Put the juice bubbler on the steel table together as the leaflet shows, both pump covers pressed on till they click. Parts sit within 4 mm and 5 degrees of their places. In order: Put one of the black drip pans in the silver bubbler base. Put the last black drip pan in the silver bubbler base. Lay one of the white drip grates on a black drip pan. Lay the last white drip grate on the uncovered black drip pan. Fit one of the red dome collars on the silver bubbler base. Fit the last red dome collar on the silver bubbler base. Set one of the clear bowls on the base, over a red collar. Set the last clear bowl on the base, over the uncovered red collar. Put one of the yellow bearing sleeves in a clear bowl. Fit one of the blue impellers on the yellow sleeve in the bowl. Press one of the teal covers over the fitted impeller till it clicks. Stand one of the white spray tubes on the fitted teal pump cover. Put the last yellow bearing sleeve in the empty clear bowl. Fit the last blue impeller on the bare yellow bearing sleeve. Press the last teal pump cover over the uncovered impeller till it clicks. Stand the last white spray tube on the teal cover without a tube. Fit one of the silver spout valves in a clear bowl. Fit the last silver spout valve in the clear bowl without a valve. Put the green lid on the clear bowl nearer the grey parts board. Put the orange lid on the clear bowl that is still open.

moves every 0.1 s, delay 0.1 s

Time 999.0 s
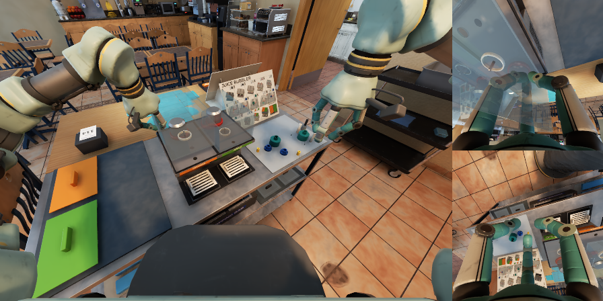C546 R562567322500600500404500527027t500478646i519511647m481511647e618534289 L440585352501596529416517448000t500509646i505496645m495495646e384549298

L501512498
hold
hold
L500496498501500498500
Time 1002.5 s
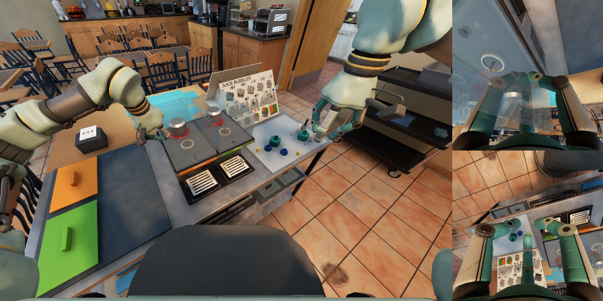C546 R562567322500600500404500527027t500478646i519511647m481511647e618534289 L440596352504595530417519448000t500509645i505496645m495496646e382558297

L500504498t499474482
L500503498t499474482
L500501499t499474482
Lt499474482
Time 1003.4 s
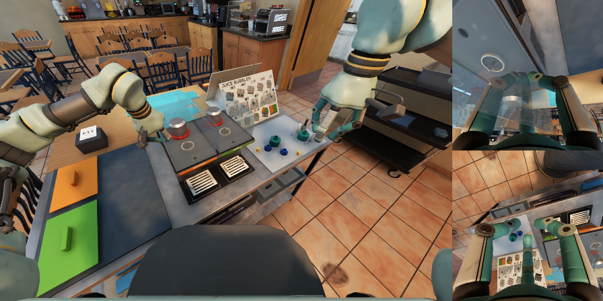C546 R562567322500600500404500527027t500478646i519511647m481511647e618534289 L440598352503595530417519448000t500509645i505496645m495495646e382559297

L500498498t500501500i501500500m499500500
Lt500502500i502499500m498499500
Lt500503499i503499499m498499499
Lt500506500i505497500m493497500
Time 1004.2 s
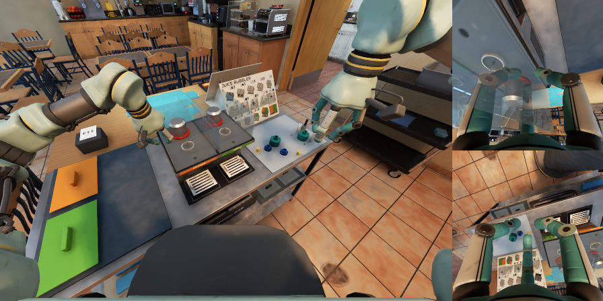C546 R562567322500600500404500527027t500478646i519511647m481511647e618534289 L440598352503595530417519448030t500523647i519489646m480488646e382559297

hold
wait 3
L501489500
L502478500
L503464500
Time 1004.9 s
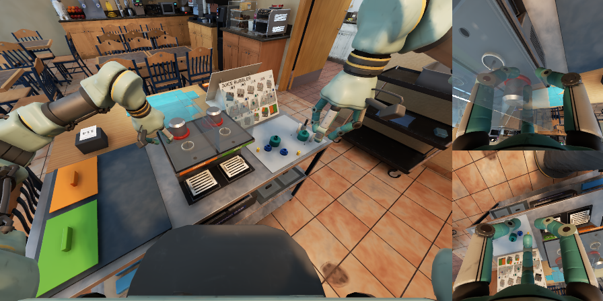C546 R562567322500600500404500527027t500478646i519511647m481511647e618534289 L440596352503595530417519448032t500524646i520488646m479488646e382559297

L502457499
L501452499
L500451498
L500456496
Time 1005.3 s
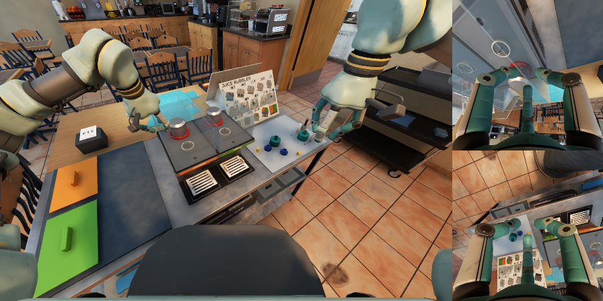C546 R562567322500600500404500527027t500478646i519511647m481511647e618534289 L441581353504595530417519448032t500524646i520488646m479488646e383550298

L499464492500501500500
L498474489499505501500t500497499i496503499m504502499
L497482487498509502500t500499500i500501500m501501500
L497488486496514503500t500497499i497502499m503502499
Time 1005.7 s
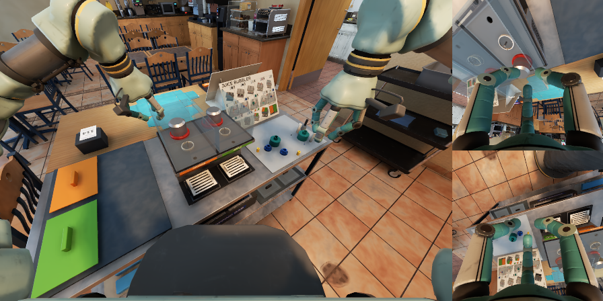C546 R562567322500600500404500527027t500478646i519511647m481511647e618534289 L441569350504596529415519451028t500522646i519489646m480489646e384541297

L497491484495518503500t500501501i501499501m499500501
L497494482494520503500
L496496479494521504500m499499501
L496498478495521504500
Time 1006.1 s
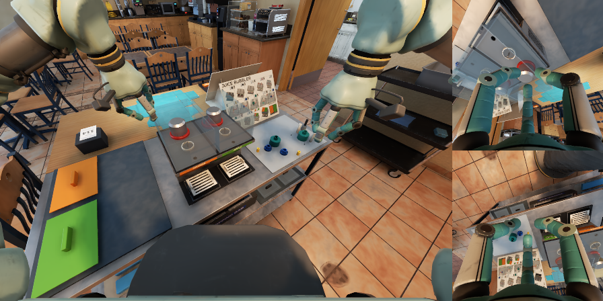C546 R562567322500600500404500527027t500478646i519511647m481511647e618534289 L440567345506597522406513469029t500523647i519489647m480489647e383537295

L496499477495521504500i501500500
L496500477494520504500
L497499477494520504500
L497499477494521504500
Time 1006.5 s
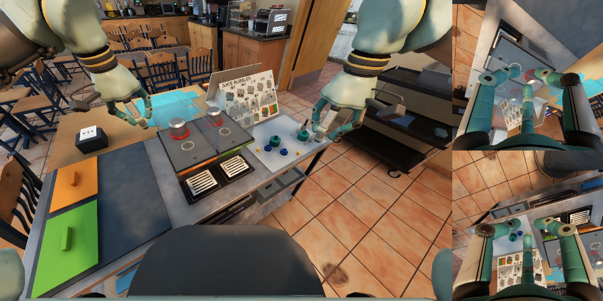C546 R562567322500600500404500527027t500478646i519511647m481511647e618534290 L438567337505599514400506494030t500523647i520489647m480488647e381535292

L497499477494521504500
L496499476494521504500
L496499476494520504500
L497499477495519504500
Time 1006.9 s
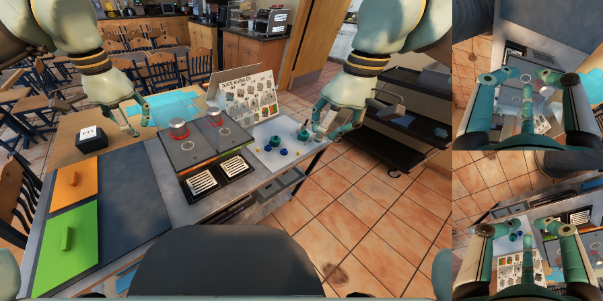C546 R562567322500600500404500527027t500478646i519511647m481511647e618534289 L437567328503600506402502519030t500523647i520489647m480488647e379533290

L497500480495517503500
L498499487497512502500
L499499493
hold
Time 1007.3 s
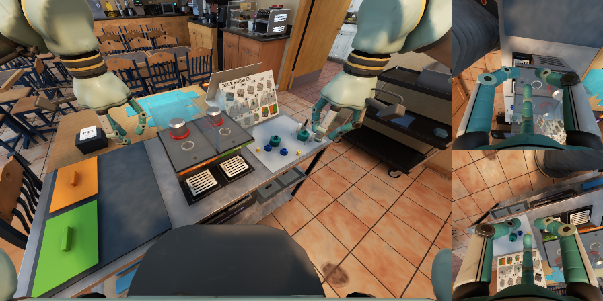C546 R562567322500600500404500527027t500478646i519511647m481511647e618534290 L436567322500600501407500537030t500523647i520489647m480488647e378531288

hold
hold
B500499502
L500499499 B500495509
B501488520
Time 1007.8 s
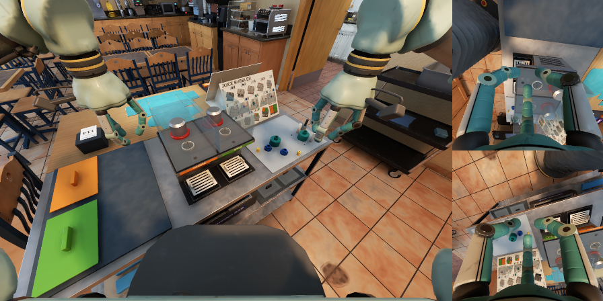C546 R562567322500600500404500527027t500478646i519511647m481511647e618534289 L436567322500600500407500538030t500523647i520489647m480488647e379531288

B502481531
B503475541
B504469551
B505464561
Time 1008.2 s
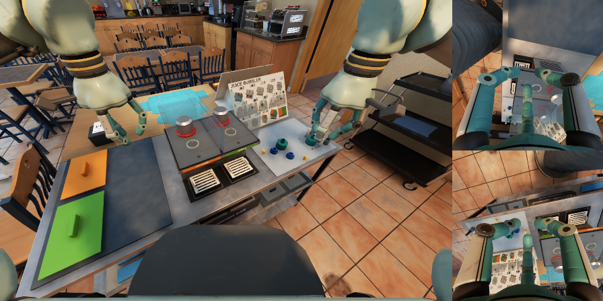C546 R562567322500600500404500527027t500478646i519511647m481511647e619535287 L436567322500600500407500538030t500523647i520489647m480488647e379531290

B506460568
B507456575
B507453580
B508451584
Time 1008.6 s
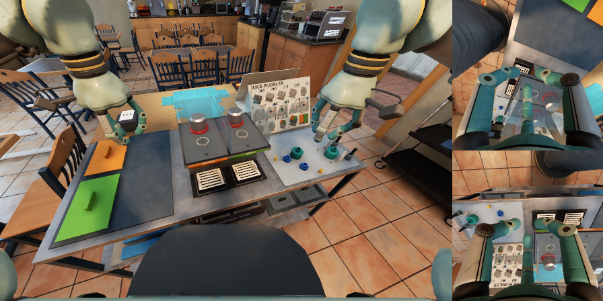C546 R562567322500600500404500527027t500478646i519511647m481511647e618534286 L436567322500600500407500538030t500523647i520489647m480488647e378531292

B508449586
B508448587
B508449587
B508450585
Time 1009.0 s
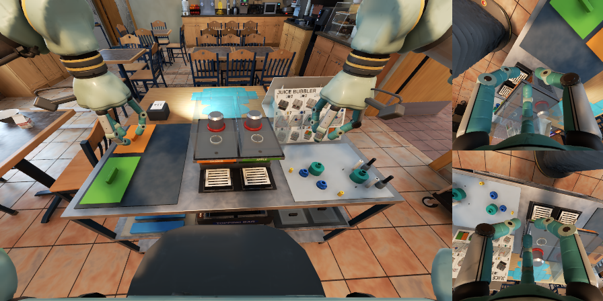C546 R562567322500600500404500527027t500478646i519511647m481511647e617534286 L436567322500600500407500538030t500523647i520489647m480488647e378531292

B508452582
B507455577
B506459570
B505463563
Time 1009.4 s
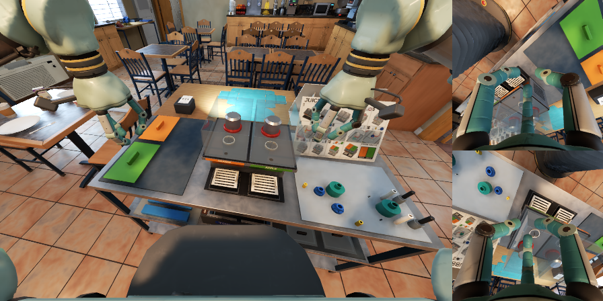C546 R562567322500600500404500527027t500478646i519511647m481511647e617534287 L436567322500600500407500538030t500523647i520489647m480488647e378531291

B504467554
B504473545
B503479534
B502486524
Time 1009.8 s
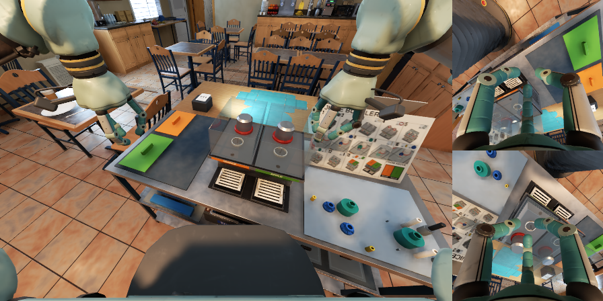C546 R562567322500600500404500527027t500478646i519511647m481511647e617534288 L436567322500600501407500538030t500523647i520489647m480488647e377531289

B500493513
hold
hold
hold
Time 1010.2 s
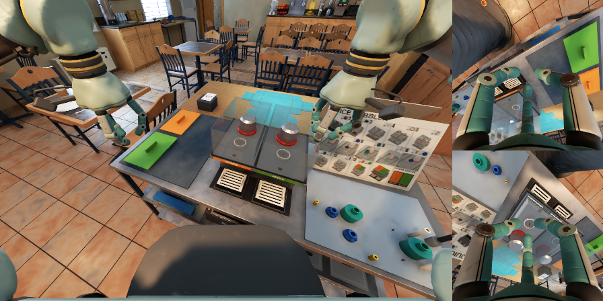C546 R562567322500600500404500527027t500478646i519511647m481511647e618534290 L435567322500600500407500538030t500523647i520489647m480488647e378531288

hold
hold
R511499497
R521498494
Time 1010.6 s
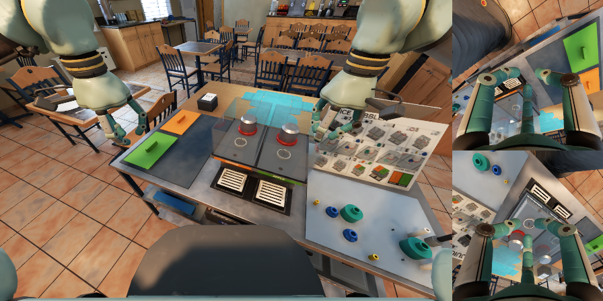C546 R562567322500600500404500527027t500478646i519511647m481511647e618534289 L436567322500600500407500538030t500523647i520489647m480488647e378531288

R534498490500499500500
R541501488
R547511487500499500500
R548523488500499500500
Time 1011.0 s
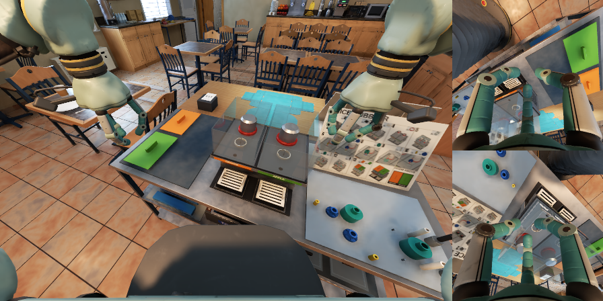C546 R574567319500600500404500526027t500478646i519511647m481511647e625535282 L436567322500600500407500538030t500523647i520489647m480488647e378531288

R540539490500498500500
R529550493
R516558496500498499500
R509561497
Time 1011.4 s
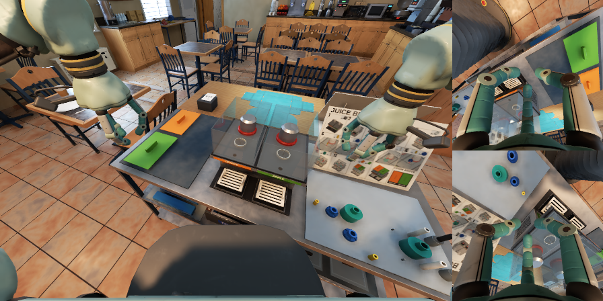C546 R587581316499600500403499525027t500478646i519511647m481511647e634543270 L436567322500600500407500538030t500523647i520489647m480488647e378531288

R505562497
R505562497501499500500
R505562497
R506562497501498500500
